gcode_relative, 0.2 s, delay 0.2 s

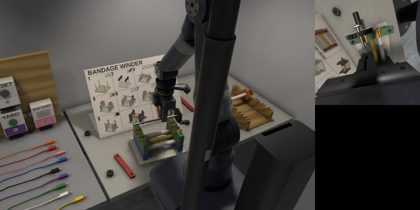R 361 4 135, 0 0 -100, -99 12 0, 7. Base. Camera -409 462 851, 71 -39 -59, -46 -89 4

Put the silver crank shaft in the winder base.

G91 G1 X-0.3 Y-0.4 Z-13.8 A0.0 B0.0 C0.0 S0.0
